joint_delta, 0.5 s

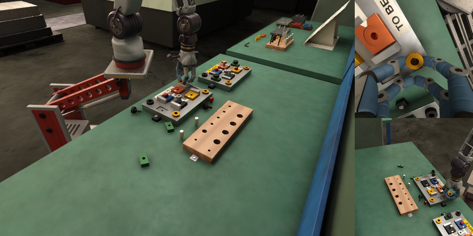R joints 32 20 139 -2 22 -144, 576 -186 43, -2 0 -100, -40 92 1, 24, tips 19 -18 145, 18 22 146, -18 6 140, -18 -6 140. Torso joints 415. Base. Camera 553 -1070 503, -1 79 -61, 100 3 2

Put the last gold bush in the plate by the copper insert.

R499480499497517501511t500494501i500508501m500511503r500489503 B500500500
